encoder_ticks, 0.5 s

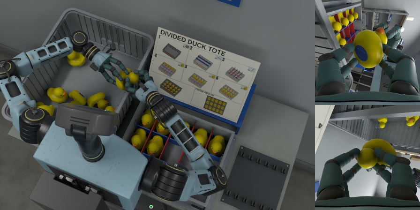R joints 24 29 -43 133 -144 55 85, 435 58 302, 49 78 -38, -87 45 -21, 27, tips 19 -22 130, 19 21 131, -19 20 130, -19 -21 131. L joints 62 61 -75 97 153 -68 92, 427 109 286, -25 -93 -26, 2 -27 96, 48, tips 18 30 130, 19 -33 131, -19 -29 131, -19 30 131. Torso joints 681. Base. Camera -204 -337 1699, 37 18 -91, 40 -92 -1
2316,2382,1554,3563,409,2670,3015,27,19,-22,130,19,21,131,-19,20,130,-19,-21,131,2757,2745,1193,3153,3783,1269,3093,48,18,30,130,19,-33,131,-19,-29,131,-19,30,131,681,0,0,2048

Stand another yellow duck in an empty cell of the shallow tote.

2322,2379,1554,3547,419,2664,3009,12,19,-15,128,19,7,126,-19,8,126,-19,-8,127,2758,2732,1191,3131,3783,1260,3091,33,18,19,128,19,-12,126,-19,-14,127,-19,13,127,681,-92,-14,2048
